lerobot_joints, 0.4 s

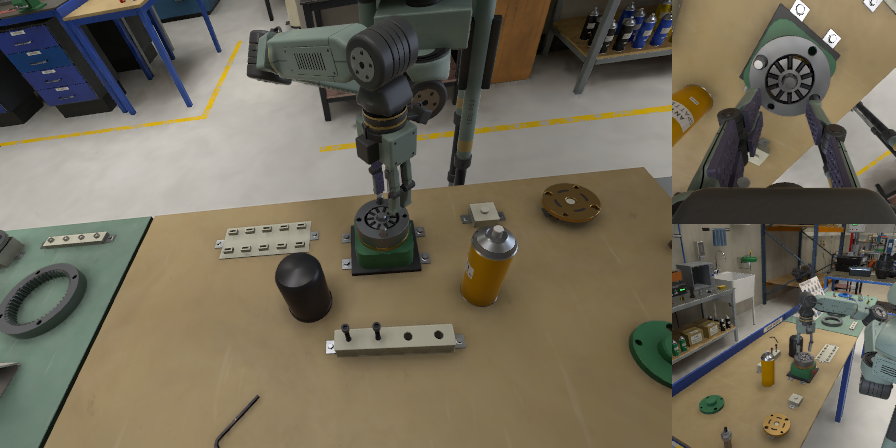R joints 70 114 -62 115 -56 102 -83, 592 -26 163, 0 0 -100, -68 -74 0, 46. Torso joints 554. Base. Camera 1030 45 600, -61 -26 -75, -22 96 -15
{"j1.pos": 69.9, "j2.pos": 113.6, "j3.pos": -62.4, "j4.pos": 114.9, "j5.pos": -56.2, "j6.pos": 102.4, "j7.pos": -82.6, "grip.pos": 38, "t1.pos": 553.9, "forward.pos": 0.0, "left.pos": 0.0, "turn_left.pos": 0.0}

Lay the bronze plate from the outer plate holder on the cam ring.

{"j1.pos": 69.8, "j2.pos": 113.7, "j3.pos": -62.3, "j4.pos": 114.4, "j5.pos": -56.2, "j6.pos": 102.7, "j7.pos": -82.9, "grip.pos": 86, "t1.pos": 553.9, "forward.pos": 0.0, "left.pos": -0.2, "turn_left.pos": 0.0}
